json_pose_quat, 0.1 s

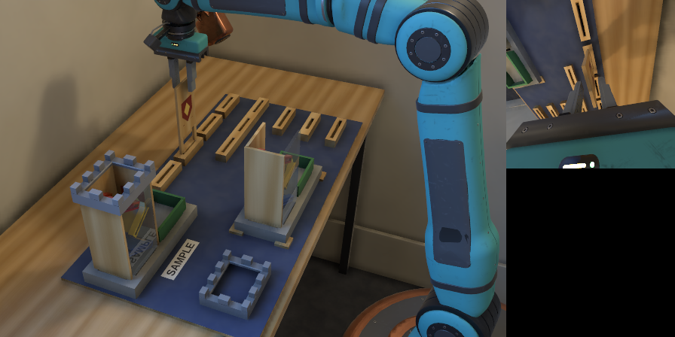R 751 -114 201, -1 0 -100, 100 5 -1, 28. Camera 120 890 842, 33 -73 -60, -91 -42 0
{"arm": {"position": [0.751, -0.114, 0.201], "rotation": [0.001, -0.691, -0.723, 0.002], "gripper": 0.028}}

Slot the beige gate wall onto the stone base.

{"arm": {"position": [0.751, -0.113, 0.197], "rotation": [0.001, -0.690, -0.724, 0.002]}}
